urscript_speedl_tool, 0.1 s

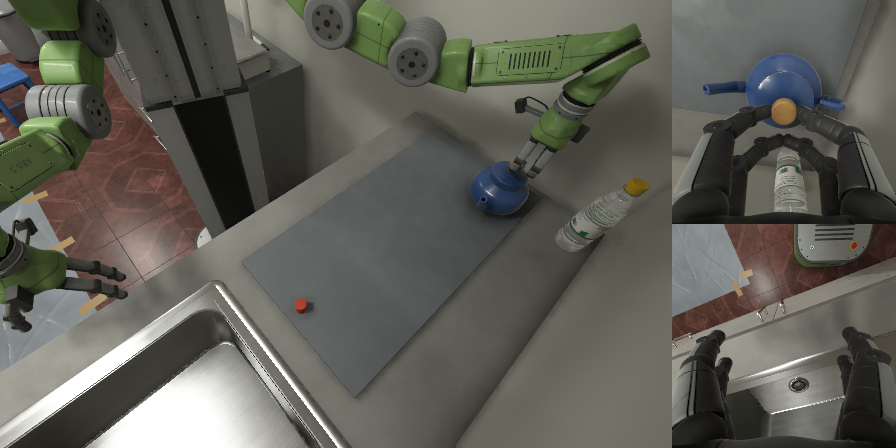R -430 566 203, 0 100 0, 91 0 40, 126, tips 18 -74 147, 18 74 147, -18 74 147, -18 -74 147. L 453 507 510, 0 100 0, 64 0 77, 21, tips 18 18 146, 18 -19 146, -18 -5 142, -18 5 142. Base. Camera 652, 4 83 56, 100 -5 0

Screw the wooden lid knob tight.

speedl(in_tool([0.002, -0.004, 0.000, 0.00, 0.00, 0.00]), a=5) # right
rq_move(0) # right
set_thumb([0.000, 0.000, 0.000]) # right
set_index([0.000, 0.000, 0.000]) # right
set_middle([0.000, 0.000, 0.000]) # right
set_ring([0.000, 0.000, 0.000]) # right
speedl(in_tool([0.009, -0.039, -0.009, -0.01, -0.01, 2.14]), a=5) # left
rq_move(242) # left
set_thumb([0.000, 0.000, 0.000]) # left
set_index([0.000, 0.000, 0.000]) # left
set_middle([0.000, 0.000, 0.000]) # left
set_ring([0.000, 0.000, 0.000]) # left
set_base([0.000, 0.000, 0.00])
